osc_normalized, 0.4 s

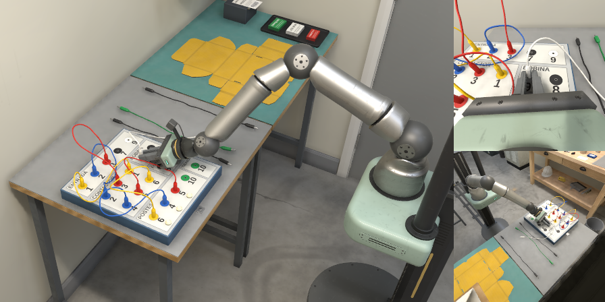R 768 255 54, 87 18 -46, 20 -98 0, 11. Camera -1 1363 1284, 30 -68 -67, -89 -45 6

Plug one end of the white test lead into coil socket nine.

[0.001, 0.000, 0.093, -0.001, 0.001, 0.010, 0.53]
